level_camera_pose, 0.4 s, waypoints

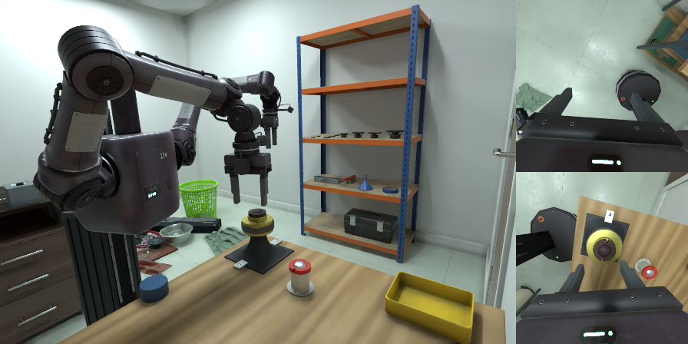R -32 217 670, 0 100 0, 93 0 -38, 66. L 53 134 1188, 0 100 0, -27 0 -96, 110. Base. Camera 385, -1 21 98, 100 5 0
R492554418500600500593500462066 L513533547500600500473500404110 B500500500

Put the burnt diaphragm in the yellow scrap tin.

R495554422500600500576500435066
